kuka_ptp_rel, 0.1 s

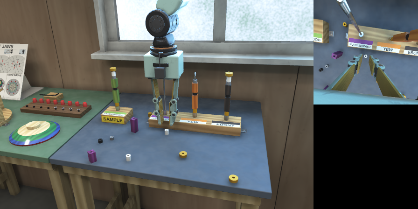R joints 10 45 104 0 31 81, 791 -128 70, 0 0 -100, -100 1 0, 29. Torso joints 156. Base. Camera 562 721 515, 27 -87 -41, -96 -28 -5

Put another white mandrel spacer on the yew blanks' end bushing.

PTP_REL {A1 0.02, A2 0.68, A3 0.03, A4 0.01, A5 -0.70, A6 -0.03}
